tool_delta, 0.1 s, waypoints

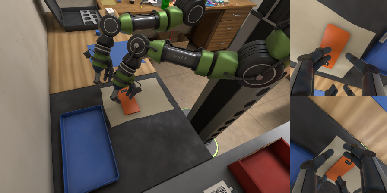R -132 496 477, 0 100 0, 39 0 92, 23, tips 0 -21 145, 12 19 147, -12 19 147. L -37 505 395, 1 100 1, -74 1 -67, 35, tips 0 26 145, 12 -26 147, -12 -26 147. Base. Camera 558, 8 77 63, 99 -11 0

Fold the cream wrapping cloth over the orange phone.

R499500499500500500501t500500500i500500500m500500500 L508521495500500468496t500498500i500502500m500502500 B500500500
